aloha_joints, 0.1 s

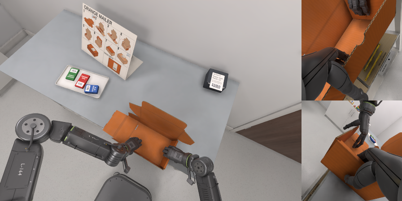R joints 46 38 -50 88 96 -70 -61, 498 -106 33, -1 17 -98, -3 98 17, 16, tips 13 29 103, 17 57 105, 4 57 105, -10 60 102, -23 55 92. L joints 92 36 -118 120 49 -57 77, 440 76 23, -15 7 -99, -91 37 17, 81, tips 13 10 103, 18 -89 104, 4 -91 105, -11 -90 102, -24 -88 86. Torso joints 679. Base. Camera 419 -19 851, 35 16 -92, 47 -88 2
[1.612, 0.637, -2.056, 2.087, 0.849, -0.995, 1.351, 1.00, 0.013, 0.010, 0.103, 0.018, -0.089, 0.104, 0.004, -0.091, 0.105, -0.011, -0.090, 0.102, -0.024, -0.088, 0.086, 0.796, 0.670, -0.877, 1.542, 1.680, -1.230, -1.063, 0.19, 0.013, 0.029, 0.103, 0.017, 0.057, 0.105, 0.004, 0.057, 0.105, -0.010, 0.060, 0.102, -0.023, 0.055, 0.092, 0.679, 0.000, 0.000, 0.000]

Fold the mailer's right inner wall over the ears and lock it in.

[1.605, 0.621, -2.065, 2.052, 0.898, -0.982, 1.321, 1.00, 0.013, 0.010, 0.103, 0.018, -0.089, 0.105, 0.002, -0.105, 0.102, -0.011, -0.090, 0.102, -0.024, -0.088, 0.086, 0.803, 0.673, -0.872, 1.543, 1.687, -1.238, -1.062, 0.00, 0.015, 0.048, 0.095, 0.017, 0.041, 0.100, 0.004, 0.053, 0.103, -0.010, 0.059, 0.101, -0.023, 0.054, 0.092, 0.679, 0.000, 0.000, 0.000]
